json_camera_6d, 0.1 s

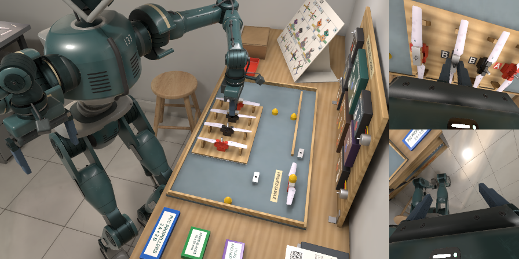R -327 53 772, 3 76 65, -66 50 -56, 110. L 140 -69 1234, 2 76 65, -31 62 -72, 16. Base. Camera 1589, -3 -76 -65
{"right": {"position": [-0.327, 0.053, 0.772], "rotation": [0.753, 0.408, -0.516, -0.657, 0.502, -0.562], "gripper": 0.110}, "left": {"position": [0.140, -0.069, 1.234], "rotation": [0.950, 0.185, -0.253, -0.312, 0.623, -0.718], "gripper": 0.016}, "base": [0.000, 0.000, 0.000]}

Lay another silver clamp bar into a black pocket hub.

{"right": {"position": [-0.327, 0.053, 0.771], "rotation": [0.753, 0.408, -0.516, -0.658, 0.502, -0.562], "gripper": 0.110}, "left": {"position": [0.140, -0.069, 1.234], "rotation": [0.950, 0.189, -0.249, -0.312, 0.622, -0.718], "gripper": 0.025}, "base": [0.000, 0.000, 0.000]}
